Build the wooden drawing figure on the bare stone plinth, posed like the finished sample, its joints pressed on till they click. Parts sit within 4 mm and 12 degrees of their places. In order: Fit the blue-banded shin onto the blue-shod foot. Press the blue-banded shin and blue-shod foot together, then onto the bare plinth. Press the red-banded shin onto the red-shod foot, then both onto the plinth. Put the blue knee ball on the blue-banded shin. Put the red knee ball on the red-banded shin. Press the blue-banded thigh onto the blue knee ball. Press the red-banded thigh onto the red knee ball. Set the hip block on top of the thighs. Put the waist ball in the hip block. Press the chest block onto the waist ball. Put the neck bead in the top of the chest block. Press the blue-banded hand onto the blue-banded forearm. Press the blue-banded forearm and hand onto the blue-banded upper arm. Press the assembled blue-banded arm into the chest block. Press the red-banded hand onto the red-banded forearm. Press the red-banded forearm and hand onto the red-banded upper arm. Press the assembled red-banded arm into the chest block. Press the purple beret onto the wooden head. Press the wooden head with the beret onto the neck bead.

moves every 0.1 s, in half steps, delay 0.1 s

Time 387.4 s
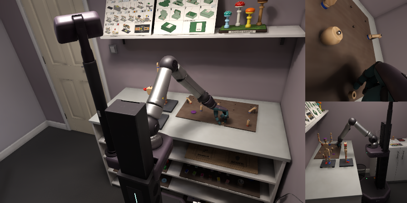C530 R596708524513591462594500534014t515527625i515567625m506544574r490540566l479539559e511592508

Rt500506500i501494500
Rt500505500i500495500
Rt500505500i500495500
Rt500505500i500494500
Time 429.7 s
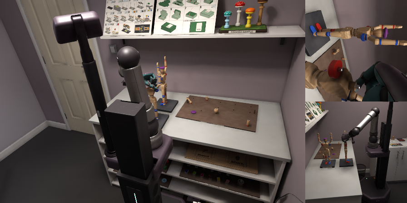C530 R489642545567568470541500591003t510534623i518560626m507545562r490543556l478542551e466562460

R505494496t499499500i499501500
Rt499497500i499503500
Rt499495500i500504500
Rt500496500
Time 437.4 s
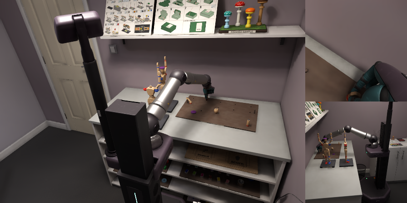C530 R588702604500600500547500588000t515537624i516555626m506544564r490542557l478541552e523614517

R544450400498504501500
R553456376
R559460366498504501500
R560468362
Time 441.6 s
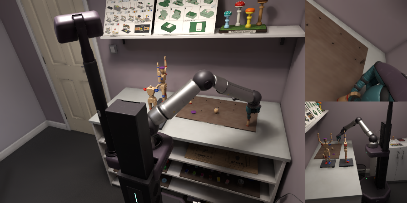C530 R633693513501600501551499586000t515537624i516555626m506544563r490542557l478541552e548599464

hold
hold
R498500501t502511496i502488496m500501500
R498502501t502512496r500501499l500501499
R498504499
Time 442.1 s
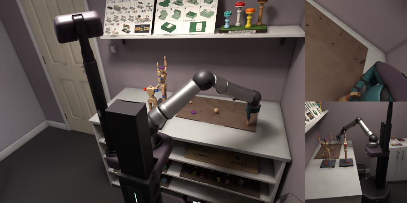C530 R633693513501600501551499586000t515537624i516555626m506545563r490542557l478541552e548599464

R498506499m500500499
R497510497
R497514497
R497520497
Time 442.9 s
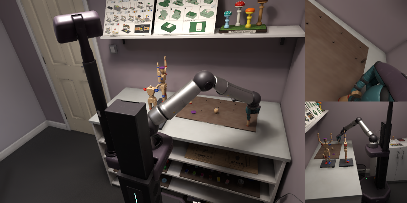C530 R633695513502600501551498586000t515537624i516555626m506545563r490543556l478542551e549600463

hold
hold
R497514497t501511497
R498506499t500508498i501491497e498502513
R498498499t500503499i500497499e496500514
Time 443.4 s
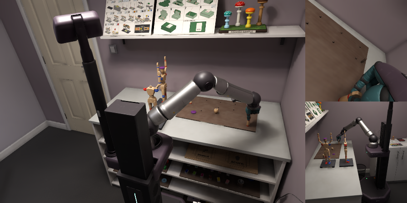C530 R633695513502600501551498586000t515537624i516555626m506545563r490543556l478542551e549600463

R498492501499498502500t500499500i500501500e495498512
R498490499497494503500t500497500i499503500e499500504
R499490496497492503500t500495500i499505500e502504501
Rt500495499i499507499m500499505r500498503l501498503
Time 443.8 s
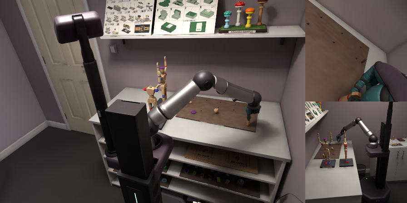C530 R633694513500600500549500587004t515533624i516559626m506545563r490543556l478542551e548600465

R497494497t500498500i499505500m500499504r500498506l500499503
R498496499500498500500i500502500m500499508r500499504l501498505
Rt500505500i500495500m500499508r500499507l501498506
Rt500505500i501494500
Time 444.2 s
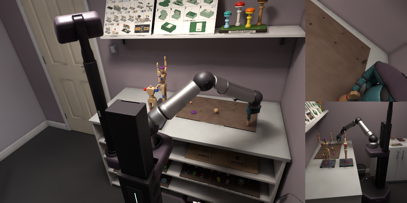C530 R633694512500600500547500588003t515534624i516560626m507543572r490540564l479539558e548600465

Rt500505500i501494500
Rt500504500i501494500
Rt500504500
Rt501503499i501495498
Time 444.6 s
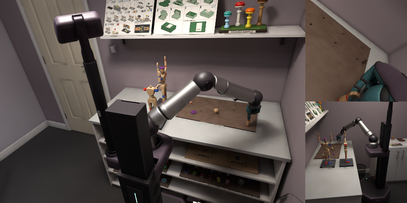C530 R633694512500600500547500588000t515536625i516556627m507543574r490540566l479539559e549600464

R498498499t501508497i501492496m500500497r500500497l500501498
Rl501500497
R498496499t501509497i501491497m500500497r500500497l501500497
R498486499m500500497r500500497l501501497
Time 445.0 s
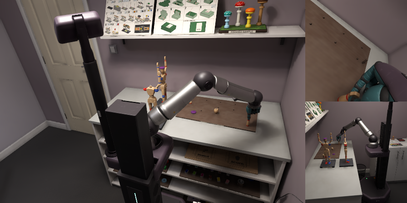C530 R633694512500600500547500588000t515537624i516556625m507543571r490540563l479539557e549600464

R494476502m500500497l500500498
R485462513m500500497r500500497l500500498
R469454528m500500497r500501497l500500498
R444448552
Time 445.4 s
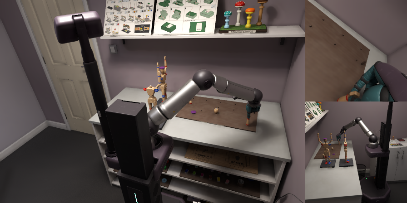C530 R632690514500600500547500588000t515537624i516555626m507543567r490540559l479539554e546598465

R423450572498502501500m500500497r500501498l500501499
R407454590
R398460599
R395466604498502501500m500501499r500501499l500501499
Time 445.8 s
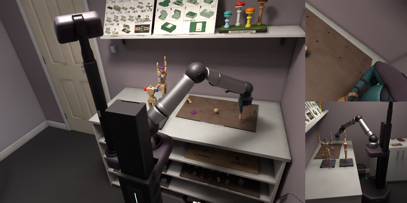C530 R620683526500600499548501588000t515537624i516555626m507543565r490541558l479540553e538589470

R394470606
R396474608500502500500
R396476608500502500500
R396478608
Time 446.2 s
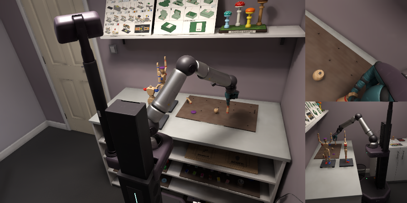C530 R602678543500600499549501587000t515537624i516555626m507544564r490542557l478541552e528583477

R397480609
R397482609
R397484611
R397484611
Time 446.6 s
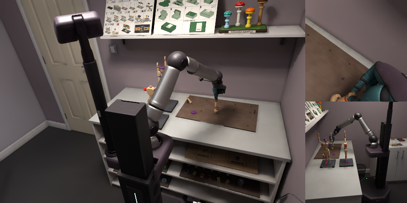C530 R588676558500600498549501587000t515537624i516555626m507544564r490542557l478541552e518580485

R397482611
R399484611e430502566
R400484613
R400486613502500499500
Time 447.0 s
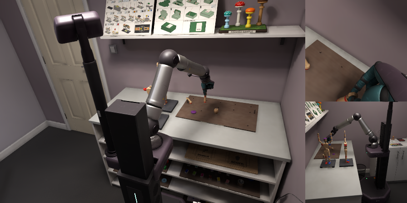C530 R571674577500600498549502587000t515537624i516555626m507544564r490542557l478541552e508579494

R400484613
R401486610
R406488605
R418494591502498499500
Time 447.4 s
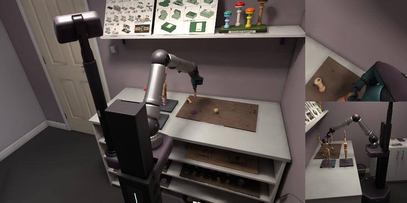C530 R558672591500600499549501587000t515537624i516555626m507544564r490542557l478541552e498582503

R434498574
R453504551
R468508534
hold
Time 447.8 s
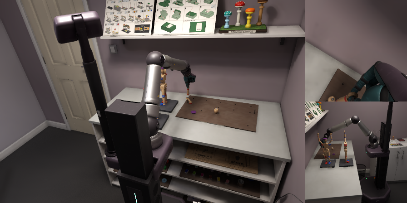C530 R549673601500600499549500587000t515537624i516555626m507544564r490542557l478541552e493585508

hold
R498500501
hold
hold
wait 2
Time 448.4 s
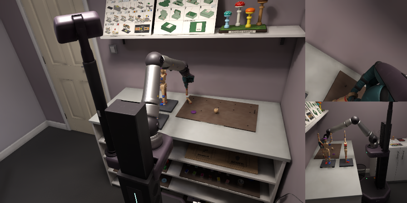C530 R547673602500600500549500587000t515537624i516555626m507544564r490542557l478541552e492585509

R503500497
hold
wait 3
R501506496502502499500
R501512496506502498500
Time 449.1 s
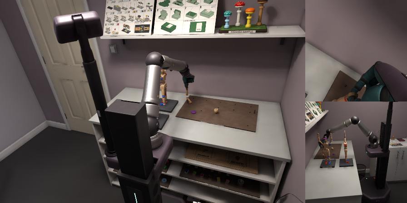C530 R548674602500600500549500587000t515537624i516555626m507544564r490542557l478541552e492586509

R500520494507504496500
R501522496509504495500
R501520496509504495500
R501516496
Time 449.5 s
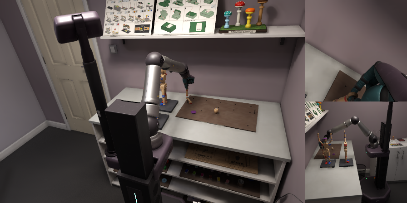C530 R548677602502600504550496586000t515537624i516555626m507544564r490542557l478541552e492585509

R503514495
R503512497
R503512497502502499500
R501510498
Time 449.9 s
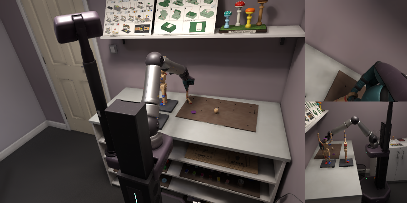C530 R548679602503600506551494586000t515537624i516555626m507544564r490542557l478541552e493586509

hold
hold
hold
hold
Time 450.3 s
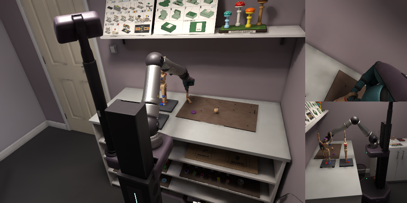C530 R548680602503600506552493585000t515537624i516555626m507544564r490542557l478541552e493586510

hold
R498502499499498498500t501511497i502489497m500501499r499501499
R498502499499498496500i502489496l500501499
R496504499
R498508499499500496500i502488496
R499514496
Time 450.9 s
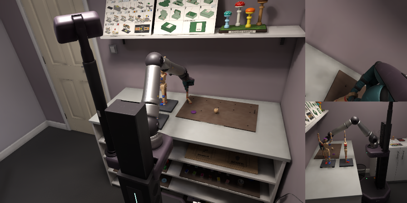C530 R548680602505600506551493586000t515537624i516555626m507545563r489543556l478542551e492586510

R499518496
R500524494
R501518496
R501516496
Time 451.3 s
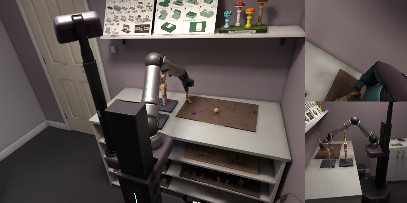C530 R548682602506600506551492586000t514537624i517555626m507545563r489543556l478542551e492587511

R501518496
hold
hold
hold
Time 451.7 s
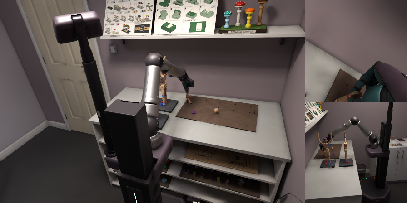C530 R548683602506600506551492586000t514537624i517555626m507545563r489543556l478542551e492587511

hold
R501508496
R501502496t502508498i501491497
R501496498t501503499i500497499
R501490498t500499500i500501500
Rt500497500i500503500
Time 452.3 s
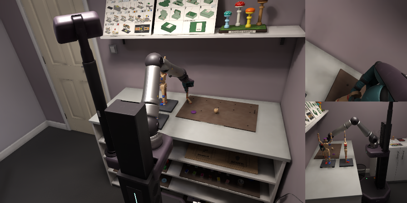C530 R548682602505600506551492586000t514537624i516556626m507545563r489543556l478542551e492587511

Rt500495500i500505500
Rt501493500i499508499m500499505r500499502l501498502
Rt501496500i499506499m500500504r500498506l500499503
Rt501499500i499503500m500500505r500499504l501498506
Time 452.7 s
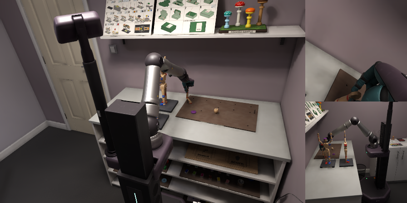C530 R548682602505600505551493586007t514531624i516562626m507545566r490542557l478541552e491587511

R501496498l500499503
R507494494502498501500m500498505r500500502
R511494488503498503500l500500502
R522512481507496508500m499499504
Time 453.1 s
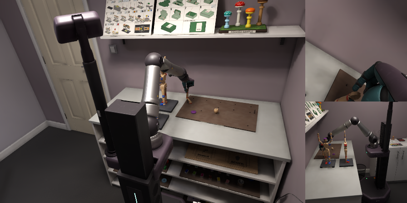C530 R549681602505600506551492586007t515531624i515564626m507543572r490541562l478540556e493586510

R527536478509494516500t500496500i500504500r500500502
R531570478507492525500r500500502l501500502
R533594484508490533500t500496500
R524594491505492532500r500500502
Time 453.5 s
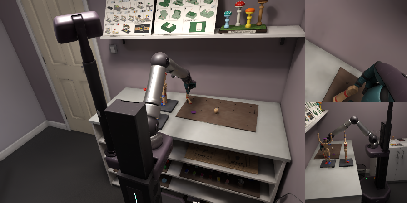C530 R552689599495599509548495588013t515527624i516567626m506543574r490541564l478539559e507589507

R517582495503494526500
R508560498501496518500r500499501
R502544499
R499528498
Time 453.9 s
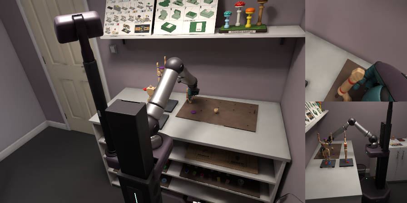C530 R554700599483598509546500589014t515526624i516567626m506543574r490540566l479540559e520597506

hold
hold
hold
hold
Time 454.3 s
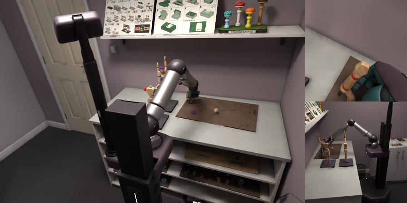C530 R554702599482598509546500589014t515526624i516567626m506543574r490540566l479540559e521598506

R501510498503502503500
R501520498506504505500t500505500i500493500
R501522498
R499514498t500505500i500493499
Rt500504500i500493500
